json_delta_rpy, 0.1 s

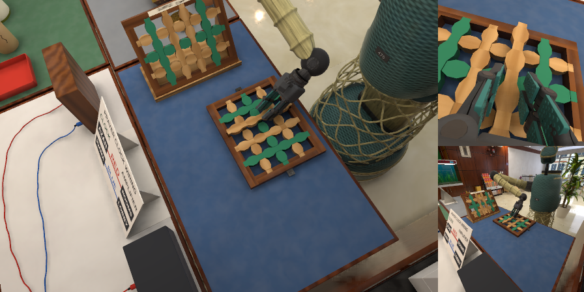R 628 -50 64, 72 0 -70, -6 -100 -5, 33. Camera 978 395 1036, -13 -39 -91, -88 47 -7

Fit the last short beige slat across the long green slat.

{"arm": {"position": {"x": 0.1, "y": -0.2, "z": -2.7}, "grip": 0.21}}
